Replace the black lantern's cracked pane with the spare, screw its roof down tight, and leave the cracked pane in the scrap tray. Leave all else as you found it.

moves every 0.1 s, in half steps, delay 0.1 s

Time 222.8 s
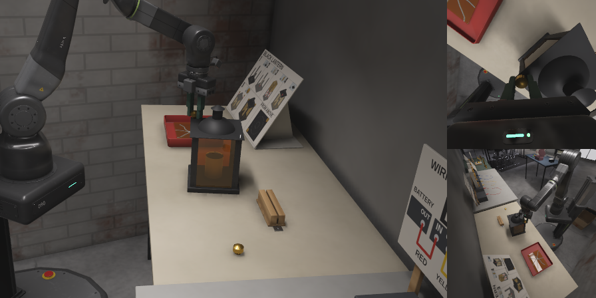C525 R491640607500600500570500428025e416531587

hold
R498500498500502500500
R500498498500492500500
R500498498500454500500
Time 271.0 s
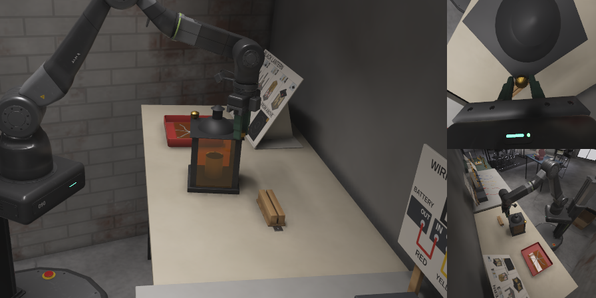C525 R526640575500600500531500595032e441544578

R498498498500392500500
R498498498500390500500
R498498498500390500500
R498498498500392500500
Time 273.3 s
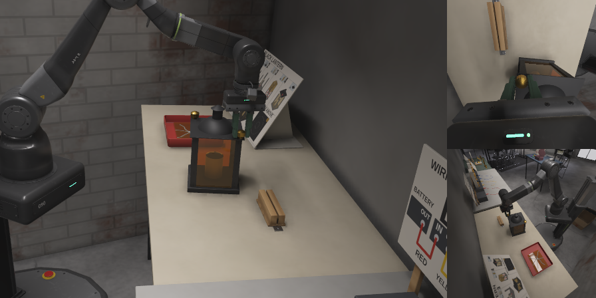C525 R526640575500600500400500497025e441544578

R498498500500608500500
R498498500500610498500
R498498500500610498500
R498498498500608500500
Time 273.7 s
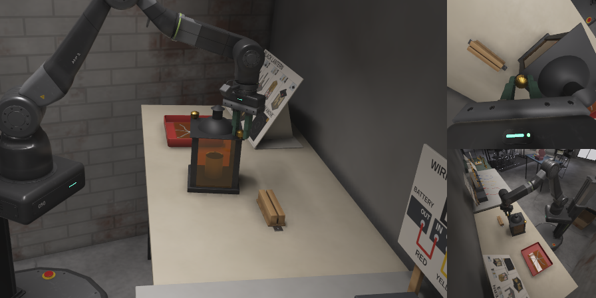C525 R526640575500600500431500572025e441544578

R498498498500608500500
R498498498500610500500
R498498498500610500500
R498498498500610500500
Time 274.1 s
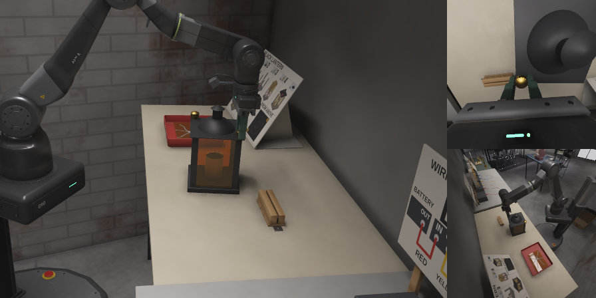C525 R526640575500600500507500600025e441544578

R498498498500610500500
R498498498500608500500
R498498498500608500500
R498498498500610500500
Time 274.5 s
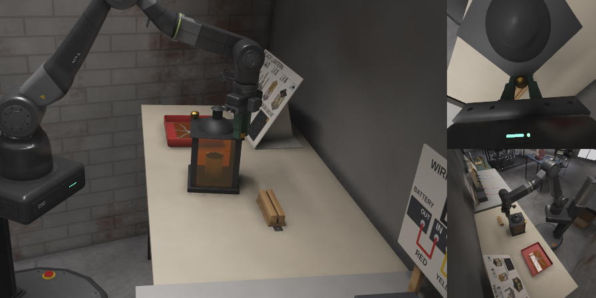C525 R526641575500600500579500562025e441544578

R498498498500610500500
R498498498500610500500
R498498500500610500500
R498498500500610500500
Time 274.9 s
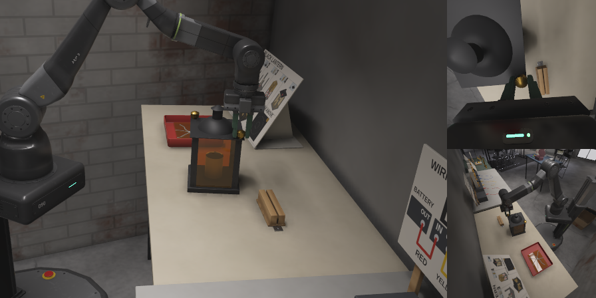C525 R526641575500600500599500483025e441544578

R498498500500610500500
R498498498500612500500
R498498498500604500500
R498494498500566500500
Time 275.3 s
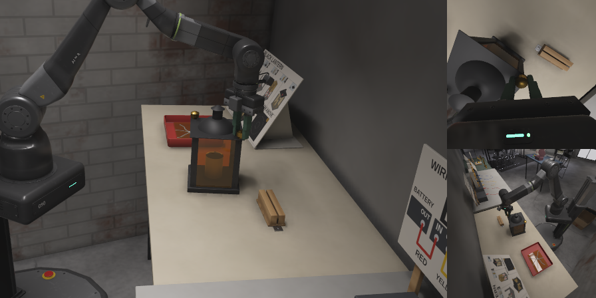C525 R526641575500600500554500416025e441544578

R498492498
R498492498
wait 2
R498492498500502500517
hold
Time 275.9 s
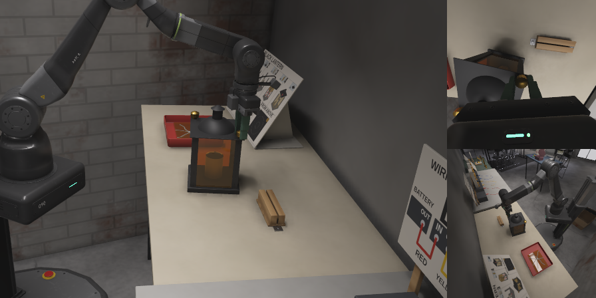C525 R526641575500600500538500407025e441544578

hold
hold
hold
hold
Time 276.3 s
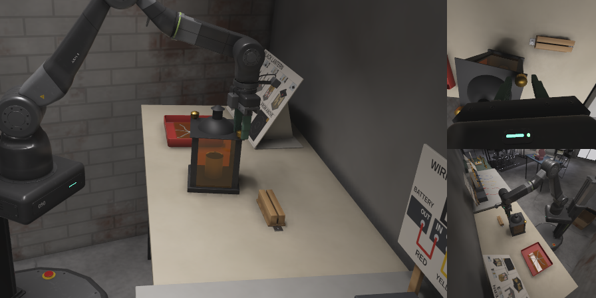C525 R526640575500600500537500407042e441544578

hold
R498480500
R498458500
R496444499
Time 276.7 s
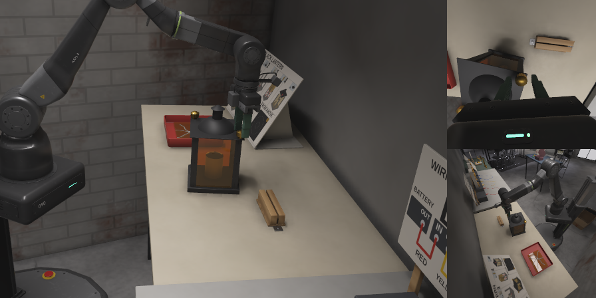C525 R526635575500600500537500407042e439543577

R496438499
R498434498
R498434498500496498540
R498436500501474488540
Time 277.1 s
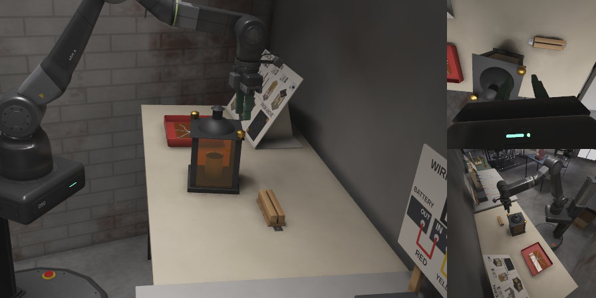C525 R526622575500600500538500408042e435540577

R496436500503452475540
R482452500502436466540
R469472498497428460540
R464482498493428459528
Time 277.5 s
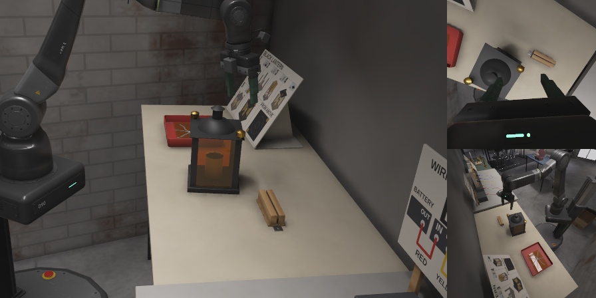C525 R523612575523597506574486434082e419531574

R464482498487430457500
R466470500480430456500
R468456500479434456500
R470448500481450464500
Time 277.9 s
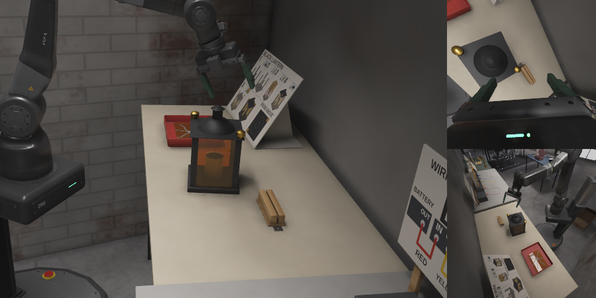C525 R516605576549586513587453482110e399524571

R476448499487468475500
R486468498493484489500
R494490499
R500500500500500500500
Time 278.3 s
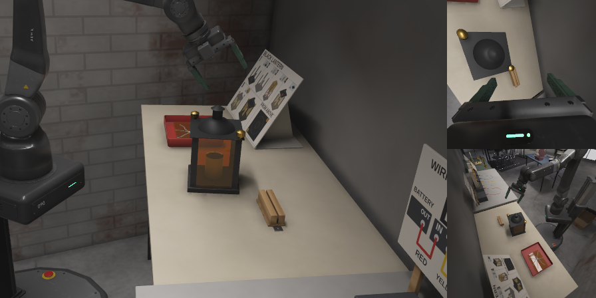C525 R512598575557581516582443498110e391522569

hold
hold
hold
hold
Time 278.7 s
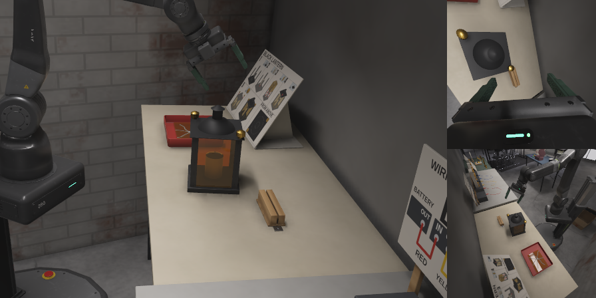C525 R513598575557581516582443498110e391522569

hold
hold
hold
hold
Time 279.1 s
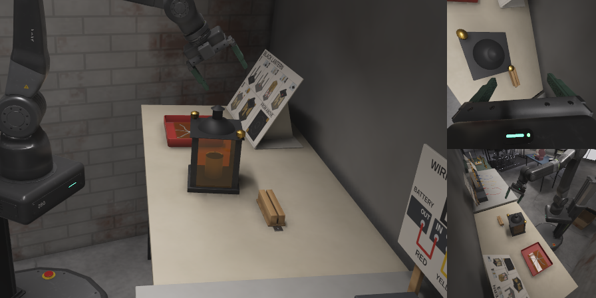C525 R513598575557581516582443498110e391522569

done
